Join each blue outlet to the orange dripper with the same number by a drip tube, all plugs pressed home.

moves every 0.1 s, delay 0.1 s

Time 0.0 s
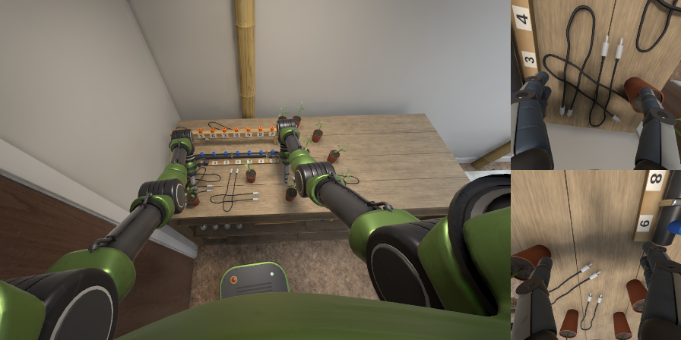C560 R536714380500600500487500599126t500425646i512574647m488574647e544628317 L426714366500600500513500401126t500575645i512426647m488426647e435628303

R500499498 L500499498
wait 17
R500498499t500501500i500499500m500499500 L501498499501499500500t500499500i500501500m500501500
R499497502502504503500t500509500i500491500m500491500 L501496502503495499500t500491500i500509500m500509500
R498495504504507505500t500512500i500488500m500488500 L502493506506489497500t500488500i500512500m500512500
R498495504504507505500t500511499i500489499m500489499 L502488511511481495500t500489500i500511500m500511500
Rt500510499i500490499m500490499 L503483512514477493500t500489500i500511500m500511500
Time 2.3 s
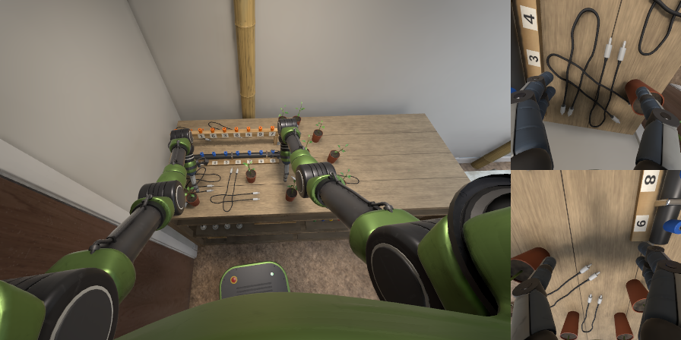C560 R536714381497600501491498600115t500433646i512565647m488565647e545629316 L427714368501600503518503402116t500567646i512434647m488434647e434629301

R500498499501502501500t500511500i500489500m500489500 L502485508511482495500t500489500i500511500m500511500
Rt500512500i500488500m500488500 L501491503506490497500t500489500i500511500m500511500
Rt500512500i500488499m500488499 Lt500489500i500511500m500511500
R500499499t500512495i500488494m500488494 Lt500489497i500511496m500511496
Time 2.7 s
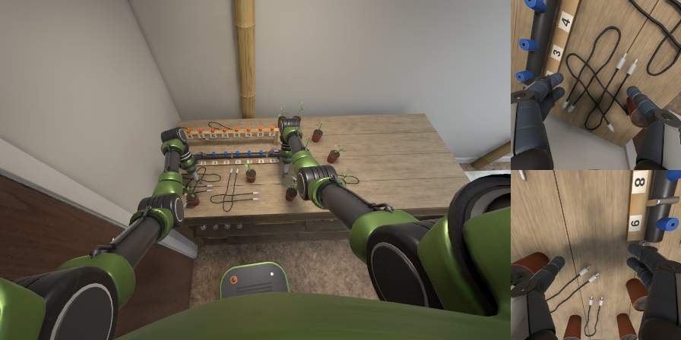C560 R535713382495600504495496600088t500447646i512552647m488552647e546630316 L428709372505598517540513409089t500554646i512448647m488448647e433635295

Rt500512490i500487489m500487489 Lt500489492i500511491m500511491
Rt500513485i500487486m500487486 Lt500488486i500513485m500513485
Rt500512489i500489490m500489490 Lt500488487i500512488m500512488
Rt500511493i500490494m500490494 Lt500489491i500511492m500511492
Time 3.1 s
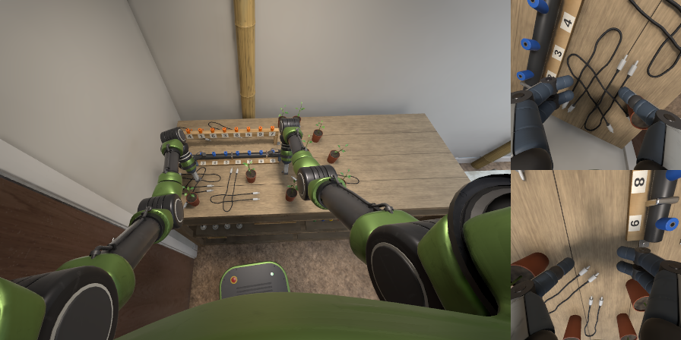C560 R535713382495600504495496600054t500463636i512534636m488534636e546630315 L428709372505598517540513409058t500539638i512464638m488464638e433635294

Rt500510498i500491498m500491498 Lt500489496i500510497m500510497
R500499500501500500500t500507497i500495498m500495498 L500499500501500500500t500498498i500499499m500499499
R499499507505503502500t500503500i500497500m500497500 L500497506504497500500t500492496i500506498m500506498
R497498515510506505500t500507497i500495499m500495499 L499495513509493499500t500497500i500504500m500504500
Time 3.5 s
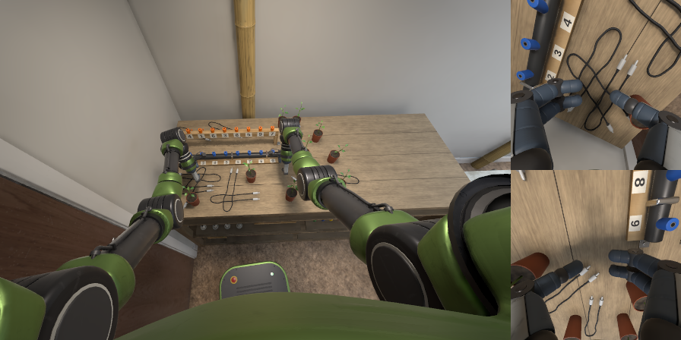C560 R535713382495600504495496600031t500476629i512524630m488524630e546630315 L428709372505598517540514409035t500527629i512474631m488474631e433635294

R495492519514513510500t500515492i500489496m500489496 L500487516513486496500t500492497i500506498m500506498
R492484520515519515500t500503499i500497499m500497499 L502479514515480492500t500484492i500513495m500513495
R491471516515525521500t500495504i500503502m500503502 L504467509516474488500t500497500i500503500m500503500
R491459511513527525500t500491505 L506458505517471486500t500505504i500497502m500497502
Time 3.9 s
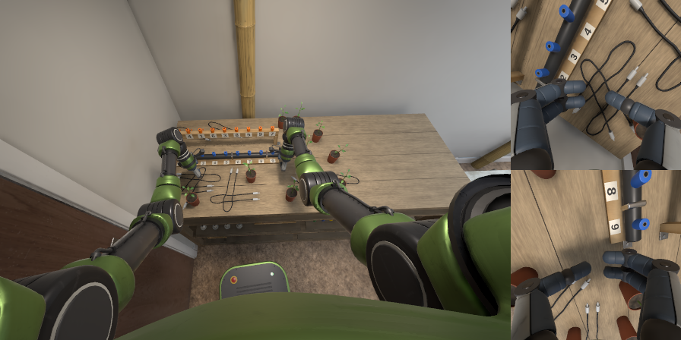C560 R533711389487597519510482598013t500486624i512516628m488516628e548634310 L428705377506595530553523419019t500517625i512481628m488481628e432638289

R492447505511525526500 L507450502519469484500
R493439501510523526500 L508447500520469484500i500496502m500496502
R493437499509521525500 L507446499520469484500t500502501
R493440497507519525500 L507448500520470484500
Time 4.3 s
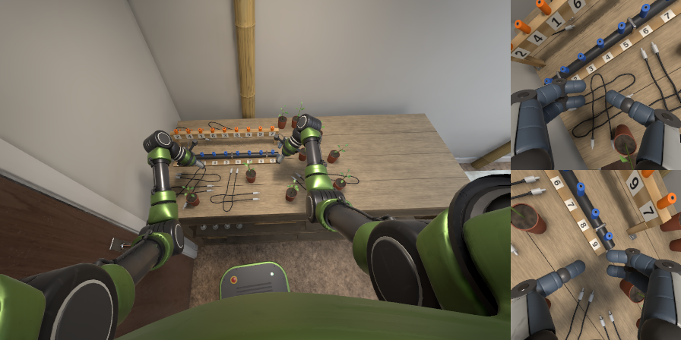C560 R529694393469586540545477586027t500477629i512521631m488521631e553642299 L430689380506585553583525450026t500522629i512479630m488479630e433646276

R493446497506517523500 L507453500518473485500
R495452497504516521500 L506460499516475485500
R496459497503514519500 L505466498514479486500
R497465496502512517500 L504472497511483487500
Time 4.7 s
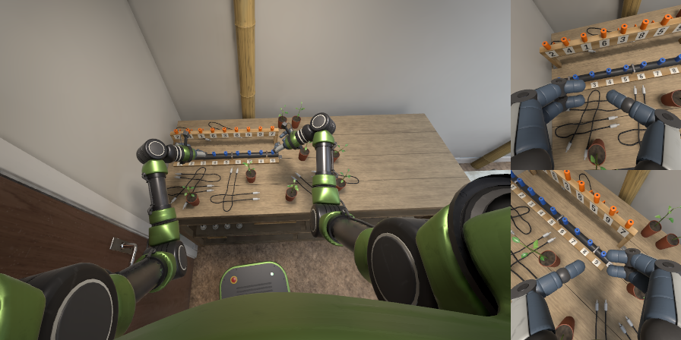C560 R527674393457572555569486572027t500477629i512522631m488522631e556647290 L432672381499571571598515486027t500522629i512478631m488478631e436651263

R498473496502509514500 L503478497509487490500
R499480496502506510500 L501484497507491492500
R500488497501503506500 L500490498
L500496498502497498500
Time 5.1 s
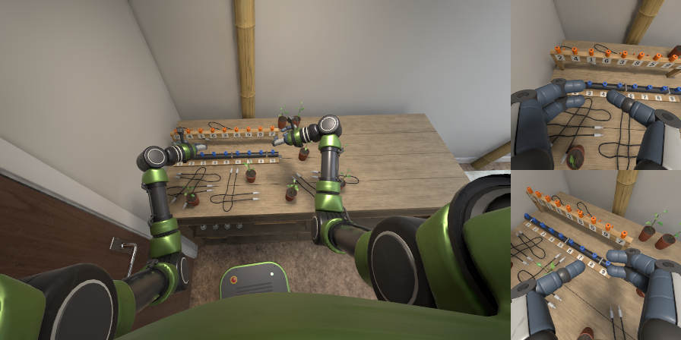C560 R526663392453563562578498562027t500477629i512522631m488522631e556649285 L433663380495563578600502505027t500522629i512478631m488478631e438653256

L500498499
hold
hold
hold
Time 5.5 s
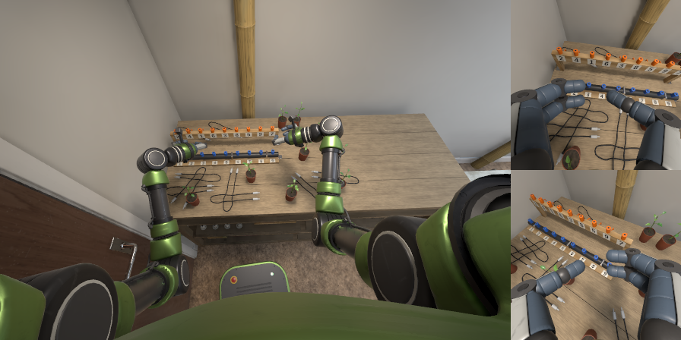C560 R526662392452562562579500561027t500477629i512522631m488522631e557649285 L433662380494561579600500507027t500522629i512478631m488478631e439653255

hold
hold
R499499498 L500499498
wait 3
L504504508497499498500
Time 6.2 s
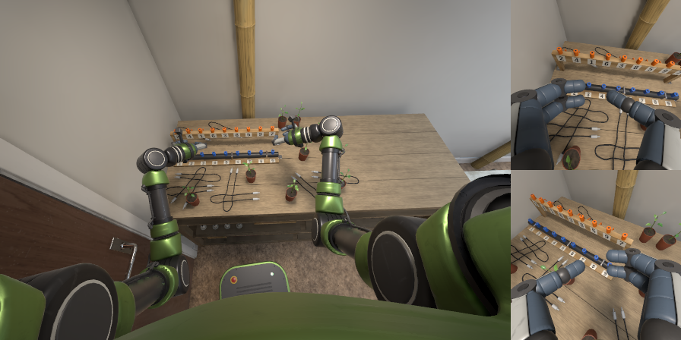C560 R526662392452562562579500561027t500477629i512522631m488522631e557649285 L433662380494561579600500507027t500522629i512478631m488478631e439653254

L509509519493497495500
L517516534487495492500
L524521545482494490500
L530525553479493490500
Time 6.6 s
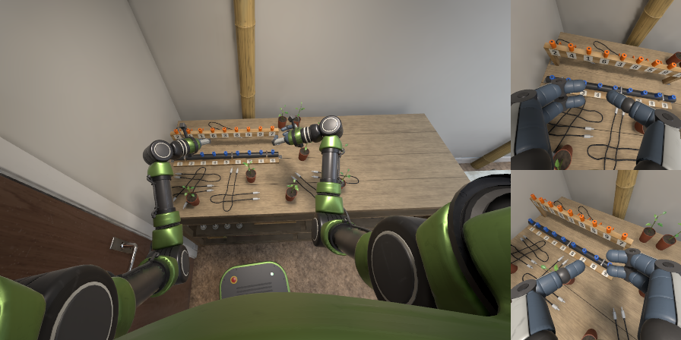C559 R526662392452562562579500561027t500477629i512522631m488522631e557649285 L437666388495570572599495512027t500522629i512478631m488478631e438652262

L533526557478492490500
L534526557478491491500
L532523554480490492500
L528519546484489493500
